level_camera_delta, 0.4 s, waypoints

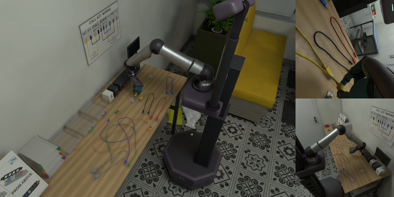R -85 1234 1252, -24 87 -44, 86 -2 -51, 2, tips 15 34 124, 16 58 126, 6 45 63, -10 42 56, -22 42 51. Base. Camera 2112, 0 72 70, 100 0 0

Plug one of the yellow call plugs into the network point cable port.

R478497393500492500498t502510497i502489496m500500500r499501499l500500500 B500500500
